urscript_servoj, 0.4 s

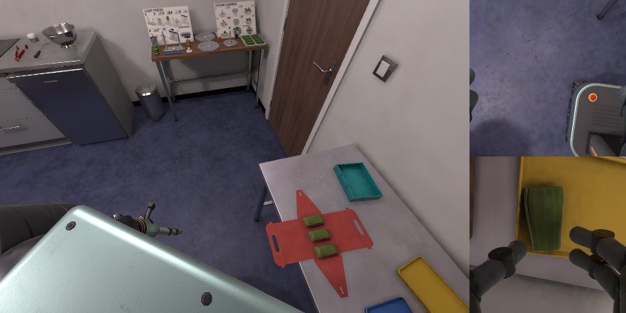R joints -16 58 59 71 -43 -92, 330 -703 859, 26 -14 -96, 49 87 1, 38, tips 0 -28 145, 12 28 146, -12 28 146. L joints -61 55 128 5 -45 145, 224 376 900, 37 6 -93, 8 -100 -3, 126, tips 0 75 146, 12 -74 147, -12 -74 146. Torso joints 870. Base. Camera 120 28 1624, 56 23 -79, 38 -92 0
servoj([-0.2807, 1.0175, 1.0293, 1.2458, -0.7524, -1.5998]) # right
rq_move(178) # right
set_thumb([0.000, -0.028, 0.145]) # right
set_index([0.012, 0.028, 0.146]) # right
set_middle([-0.012, 0.028, 0.146]) # right
servoj([-1.0712, 0.9629, 2.2312, 0.0848, -0.7813, 2.5318]) # left
rq_move(0) # left
set_thumb([0.000, 0.075, 0.146]) # left
set_index([0.012, -0.074, 0.147]) # left
set_middle([-0.012, -0.074, 0.146]) # left
set_torso([0.870])
set_base([0.000, 0.000, 0.0000])

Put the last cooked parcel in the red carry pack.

servoj([-0.1547, 0.9200, 0.8849, 1.1886, -0.7531, -1.7138]) # right
rq_move(173) # right
set_thumb([0.000, -0.029, 0.146]) # right
set_index([0.012, 0.029, 0.146]) # right
set_middle([-0.012, 0.028, 0.147]) # right
servoj([-1.0719, 0.9633, 2.2312, 0.0839, -0.7808, 2.5326]) # left
set_middle([-0.012, -0.074, 0.147]) # left
set_base([0.000, 0.000, 0.0002])
